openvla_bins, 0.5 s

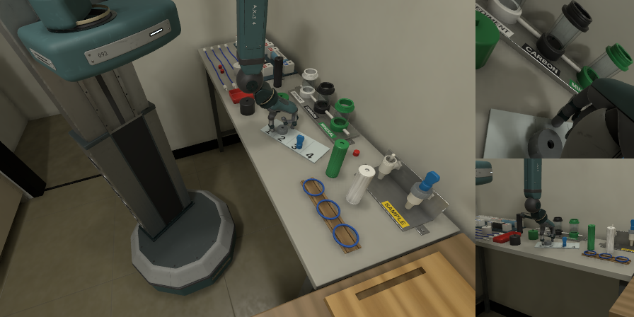R 157 -108 838, 7 67 74, 99 -15 5, 36, tips 15 12 124, 15 81 125, 7 44 74. Base. Camera 576, -7 -68 -73

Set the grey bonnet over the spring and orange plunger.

128 128 128 128 128 128 69 128 134 128 128 122 128 128 128 128 128 128 128
